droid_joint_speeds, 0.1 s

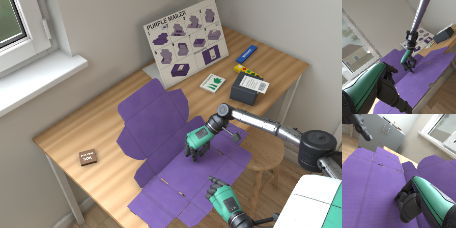R joints 81 38 -85 49 130 -65 -81, 612 -208 15, -3 15 -99, 22 97 14, 0, tips 21 44 80, 17 47 124, 6 44 75, -10 40 66, -22 39 59. L joints 41 7 -81 109 -39 -83 72, 429 -147 81, 60 -11 -79, -77 15 -62, 70, tips 15 12 123, 15 -101 125, 7 -44 75, -10 -40 66, -21 -39 60. Torso joints 204. Base. Camera 95 283 1014, 55 -40 -73, -59 -81 0

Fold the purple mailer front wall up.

[0.00, 0.00, 0.00, 0.00, 0.00, 0.00, 0.00, 1.00, 0.000, 0.000, 0.000, 0.000, 0.000, 0.000, 0.000, 0.000, 0.000, 0.000, 0.000, 0.000, 0.000, 0.000, 0.000, -0.03, -0.10, -0.16, -0.35, -0.32, 0.16, 0.30, 0.27, 0.000, 0.000, 0.000, 0.000, 0.000, 0.000, 0.000, 0.000, 0.000, 0.000, 0.000, 0.000, 0.000, 0.000, 0.000, 0.000, 0.000, 0.000, 0.00]
